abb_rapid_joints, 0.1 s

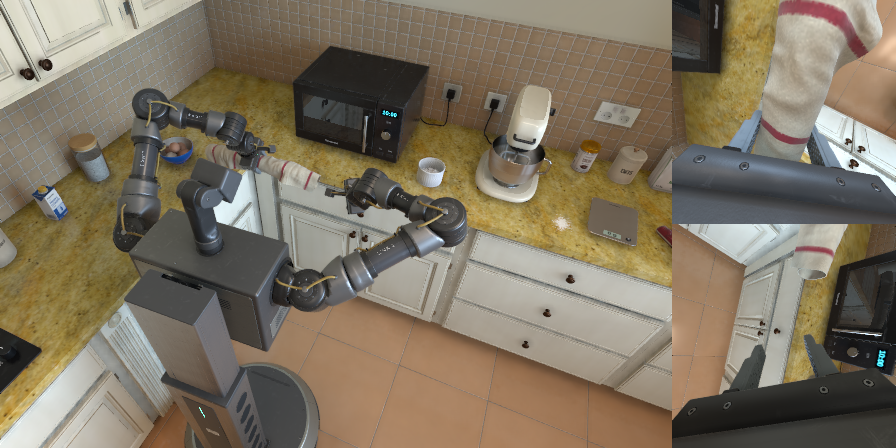R joints 123 51 -108 132 -53 -14 -130, 531 -204 401, 60 37 -71, 60 37 71, 55. L joints 126 21 -116 110 -67 -6 -91, 605 168 388, 55 2 -84, -84 -4 -55, 58. Torso joints 711. Base. Camera -506 -522 1398, 65 23 -72, 35 -94 2
T_ROB_R: MoveAbsJ [123.1,50.8,-108.0,132.4,-52.9,-14.0,-130.4], vmax, fine, tool0;
T_ROB_R: g_MoveTo 55.0;
T_ROB_L: MoveAbsJ [125.8,21.3,-116.0,109.7,-66.9,-5.9,-90.9], vmax, fine, tool0;
T_ROB_L: g_MoveTo 58.0;
Set_torso [710.8];
Set_base [0.0,0.0,0.0];

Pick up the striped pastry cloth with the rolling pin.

T_ROB_R: MoveAbsJ [123.3,50.6,-108.0,132.9,-53.3,-14.5,-129.3], vmax, fine, tool0;
T_ROB_L: MoveAbsJ [126.1,21.4,-115.9,110.2,-67.0,-6.0,-90.7], vmax, fine, tool0;
T_ROB_L: g_MoveTo 47.9;
Set_base [-10.5,0.7,-7.8];
